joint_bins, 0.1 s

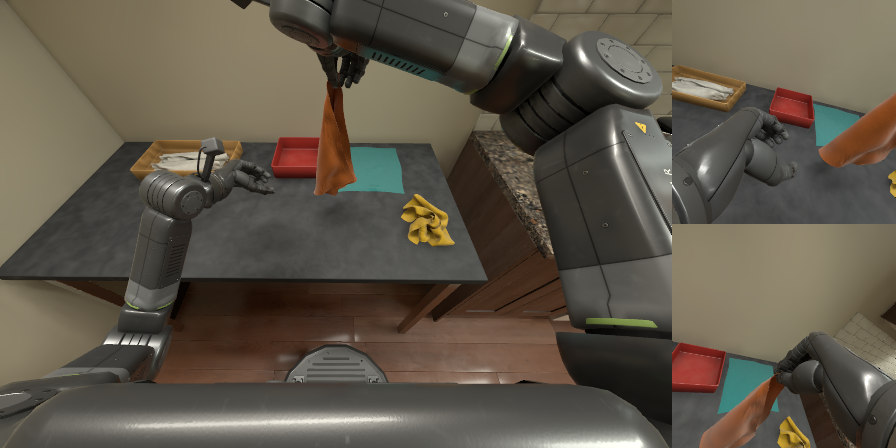R joints 105 10 -79 88 44 -103 91, 562 4 413, 39 -1 -92, 85 -37 37, 0, tips 13 43 124, 21 48 125, 4 49 125, -13 47 122, -28 49 109. L joints 20 27 -7 124 33 -77 68, 494 175 201, 31 -67 -67, -91 -42 0, 37, tips 15 -21 124, 21 -73 125, 4 -73 125, -13 -73 122, -27 -75 109. Torso joints 368. Base. Head 0 53. Camera 68 2 592, 60 0 -80, 0 -100 0

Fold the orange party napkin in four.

129 128 127 128 129 129 129 1 128 128 128 128 128 128 128 128 128 128 128 128 128 128 128 128 128 128 128 128 128 128 99 128 128 128 128 128 128 128 128 128 128 128 128 128 128 128 128 128 128 128 128 128
